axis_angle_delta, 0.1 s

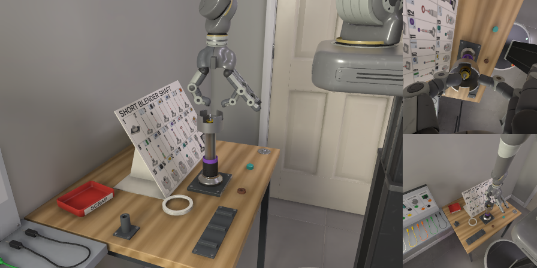R 432 6 1043, 2 0 -100, -99 -17 -2, 31, tips 0 -28 158, 30 123 159, 0 27 160, -30 123 159. Base. Camera 142 885 1326, 33 -86 -38, -94 -35 -1

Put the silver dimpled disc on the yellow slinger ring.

position: -1.4 -4.5 -0.7; rotation: -0.28 0.96 0.00 0.5; gripper: 2.1; thumb: 0.0 0.1 -0.1; index: 0.0 0.2 -0.2; middle: 0.0 -0.4 -0.1; ring: 0.0 0.2 -0.2
base: 0.0 0.0 0.0
